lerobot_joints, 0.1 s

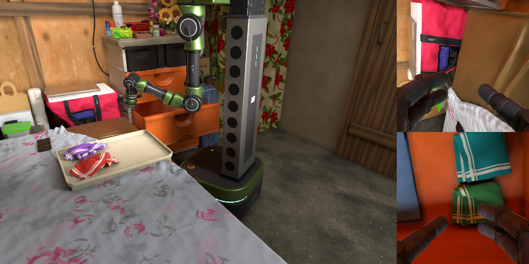R joints 19 -12 107 44 -85 93, 429 -251 514, 14 2 -99, -41 -91 -8, 35, tips 0 -27 146, 12 26 146, -12 25 146. L joints 26 -7 121 13 -100 -36, 515 323 660, 82 -21 -53, -51 11 -85, 36, tips 0 27 145, 12 -26 147, -12 -26 147. Torso joints 368. Base. Camera -716 1376 1192, 50 -76 -41, -84 -54 0
{"right_j1.pos": 18.9, "right_j2.pos": -11.9, "right_j3.pos": 107.4, "right_j4.pos": 43.6, "right_j5.pos": -84.8, "right_j6.pos": 93.1, "right_grip.pos": 28, "right_thumb_x.pos": 0.0, "right_thumb_y.pos": -26.8, "right_thumb_z.pos": 145.6, "right_index_x.pos": 11.5, "right_index_y.pos": 25.5, "right_index_z.pos": 146.2, "right_middle_x.pos": -11.5, "right_middle_y.pos": 25.4, "right_middle_z.pos": 146.4, "left_j1.pos": 26.3, "left_j2.pos": -7.1, "left_j3.pos": 121.1, "left_j4.pos": 12.7, "left_j5.pos": -100.2, "left_j6.pos": -35.9, "left_grip.pos": 28, "left_thumb_x.pos": 0.0, "left_thumb_y.pos": 26.9, "left_thumb_z.pos": 145.3, "left_index_x.pos": 11.5, "left_index_y.pos": -25.8, "left_index_z.pos": 146.6, "left_middle_x.pos": -11.5, "left_middle_y.pos": -25.9, "left_middle_z.pos": 146.6, "t1.pos": 368.2, "forward.pos": 0.0, "left.pos": 0.0, "turn_left.pos": 0.0}

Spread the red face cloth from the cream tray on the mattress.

{"right_j1.pos": 15.5, "right_j2.pos": -13.0, "right_j3.pos": 113.3, "right_j4.pos": 43.0, "right_j5.pos": -82.5, "right_j6.pos": 95.1, "right_grip.pos": 29, "right_thumb_x.pos": 0.0, "right_thumb_y.pos": -27.4, "right_thumb_z.pos": 145.5, "right_index_x.pos": 11.5, "right_index_y.pos": 26.2, "right_index_z.pos": 146.1, "right_middle_x.pos": -11.5, "right_middle_y.pos": 26.4, "right_middle_z.pos": 146.4, "left_j1.pos": 32.8, "left_j2.pos": -7.4, "left_j3.pos": 121.9, "left_j4.pos": 7.8, "left_j5.pos": -98.3, "left_j6.pos": -43.6, "left_grip.pos": 28, "left_thumb_x.pos": 0.0, "left_thumb_y.pos": 27.6, "left_thumb_z.pos": 145.3, "left_index_x.pos": 11.5, "left_index_y.pos": -26.1, "left_index_z.pos": 146.5, "left_middle_x.pos": -11.5, "left_middle_y.pos": -26.4, "left_middle_z.pos": 146.5, "t1.pos": 368.2, "forward.pos": 0.0, "left.pos": -0.2, "turn_left.pos": 0.0}
